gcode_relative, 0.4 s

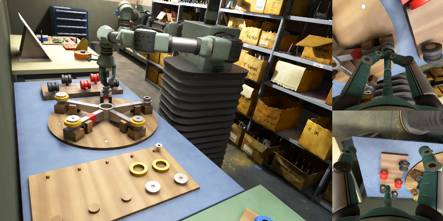R 363 -360 222, 0 0 -100, 29 96 0, 142, tips 0 -82 147, 71 41 147, -71 41 147. L 508 -121 110, 1 -1 -100, 14 -99 1, 0, tips 0 6 148, 7 -5 148, -8 -5 147. Base. Camera 710 1035 523, -40 -81 -42, -91 39 12

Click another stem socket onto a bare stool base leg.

T1 G91 G1 X0.2 Y-0.3 Z-0.2
T2 G91 G1 X0.4 Y-0.1 Z-4.4 A0.0 B0.0 C0.0 S2.7
T2 M100 (thumb) 0.0 -12.9 -7.5
T2 M100 (index) -14.8 8.5 -11.7
T2 M100 (middle) 13.2 7.3 -10.3
